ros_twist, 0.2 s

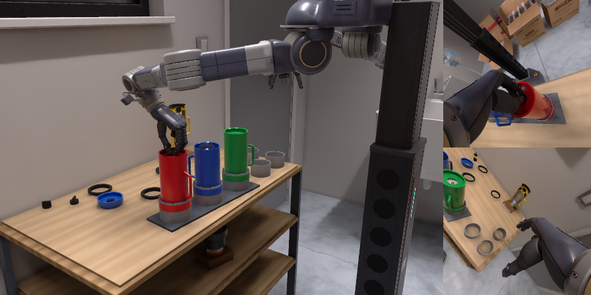R 392 -311 348, -1 -2 -100, 93 37 -2, 96, tips 15 -12 123, 24 106 124, 6 107 125, -10 40 66, -22 40 59. L 443 314 234, -1 0 -100, 97 26 -1, 0, tips 20 -41 123, 23 -59 126, 6 -52 123, -11 -42 56, -22 -42 51. Base. Camera -345 1141 615, 56 -77 -31, -81 -59 -1

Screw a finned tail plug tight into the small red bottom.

right_twist: {linear: {x: 0.000, y: 0.000, z: 0.000}, angular: {x: 0.00, y: 0.00, z: 0.00}}
right_gripper: {position: 0.096}
right_thumb: {thumb_x: 0.000, thumb_y: 0.000, thumb_z: 0.000}
right_index: {index_x: 0.000, index_y: 0.000, index_z: 0.000}
right_middle: {middle_x: 0.000, middle_y: 0.000, middle_z: 0.000}
right_ring: {ring_x: 0.000, ring_y: 0.000, ring_z: 0.000}
right_little: {little_x: 0.000, little_y: 0.000, little_z: 0.000}
left_twist: {linear: {x: 0.000, y: 0.000, z: 0.000}, angular: {x: 0.01, y: 0.02, z: -0.96}}
left_gripper: {position: 0.000}
left_thumb: {thumb_x: 0.000, thumb_y: 0.000, thumb_z: 0.000}
left_index: {index_x: 0.000, index_y: 0.000, index_z: 0.000}
left_middle: {middle_x: 0.000, middle_y: 0.000, middle_z: 0.000}
left_ring: {ring_x: 0.000, ring_y: 0.000, ring_z: 0.000}
left_little: {little_x: 0.000, little_y: 0.000, little_z: 0.000}
cmd_vel: {linear: {x: 0.000, y: 0.000}, angular: {z: 0.00}}
